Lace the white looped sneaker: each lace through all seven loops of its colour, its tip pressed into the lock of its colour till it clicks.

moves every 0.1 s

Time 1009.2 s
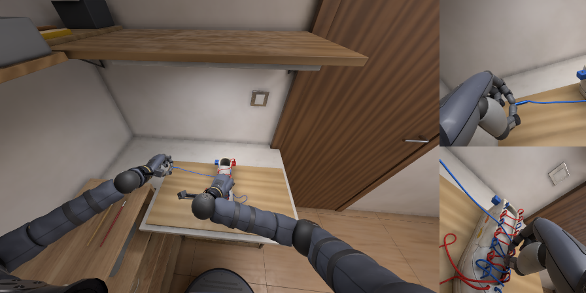C544 R503645334528593523525470592002t515534624i516559626m506544574r490540566l478539559e561619281 L443636355537587531508530405000t517463607i519448608m507456568r490458560l479459554e374596256

R501502500
hold
R500501500
hold
hold
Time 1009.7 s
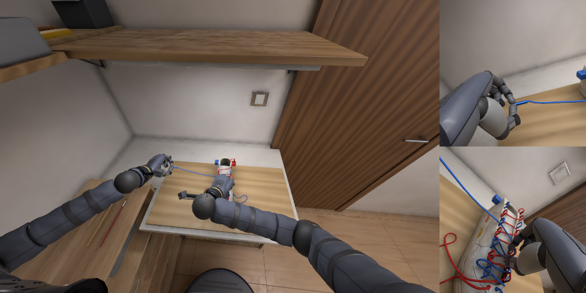C544 R503646334528593523525470592002t515534624i516559626m506544574r490540566l478539559e561619280 L443636355537587531508530405000t517463607i519448608m507456568r490458560l479459554e374596256

R500501501
R500503502
R501505502
R501506502
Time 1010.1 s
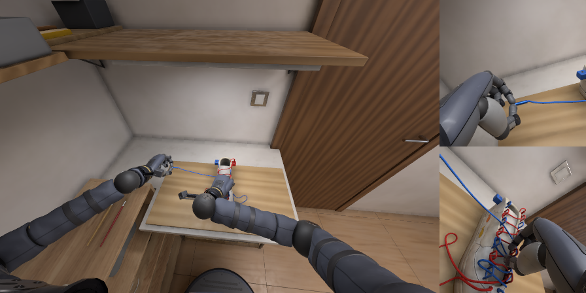C544 R503647335528593522525470592002t515534624i516559626m506544574r490540566l478539559e561619280 L443636355537587531508530405000t517463607i519448608m507456568r490458560l479459554e374596256

R501506502
R501506501
R501505500
R500504500
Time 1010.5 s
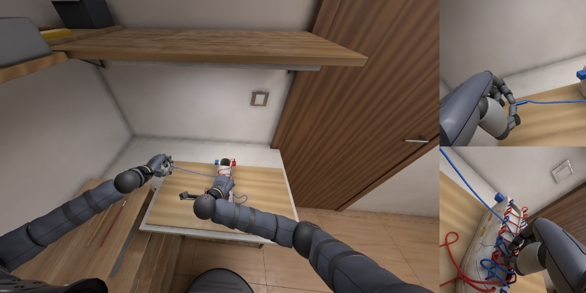C544 R503649336527593523525470592002t515535624i516560626m506544574r490540566l478539559e561620280 L443636355537587531508530405000t517463607i519448608m507456568r490458560l479459554e374596256

hold
Rt500499501
R501503501t500498501
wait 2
R502503500
R503502500t500497501
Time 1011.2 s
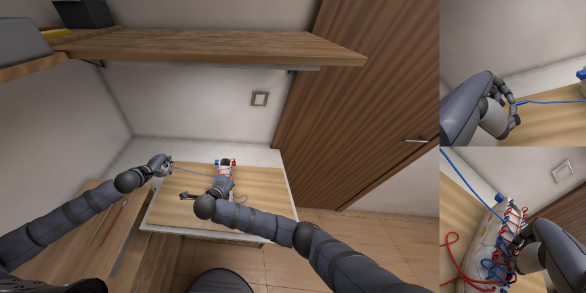C544 R503649336527593523525470592002t515535624i516560626m506544574r490540566l478539559e561620280 L443636355537587531508530405000t517463607i519448608m507456568r490458560l479459554e374596256

R504502500
R504502500
R504503500
R504504500t500497500
